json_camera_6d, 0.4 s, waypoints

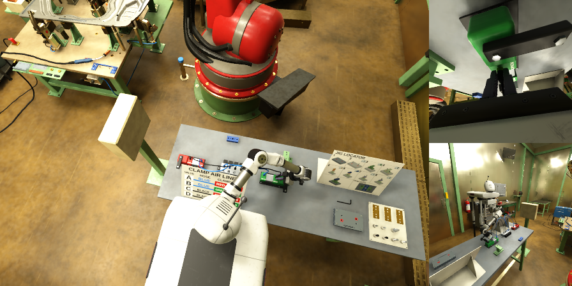R 441 238 1569, -52 20 83, -26 89 -38, 14. Base. Camera 1615, -2 -40 -92
{"arm": {"position": [0.441, 0.238, 1.569], "rotation": [0.814, 0.412, 0.410, -0.258, 0.888, -0.380], "gripper": 0.014}, "base": [0.000, 0.000, 0.000]}

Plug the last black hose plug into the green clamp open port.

{"arm": {"position": [0.441, 0.237, 1.567], "rotation": [0.818, 0.411, 0.402, -0.258, 0.887, -0.382], "gripper": 0.026}, "base": [0.000, 0.000, 0.000]}
